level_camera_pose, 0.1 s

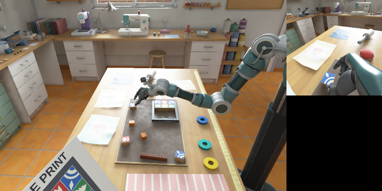R -56 639 949, -62 78 -7, -12 0 99, 32, tips 15 14 124, 15 79 126, 6 44 74, -10 40 66, -21 39 59. Base. Camera 702, -1 54 84, 100 2 0
R486660487438578493488500599032t500500500i500500500m500500500r500500500l500500500 B500500500

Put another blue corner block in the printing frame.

R483664487438578492488501599032l499500500
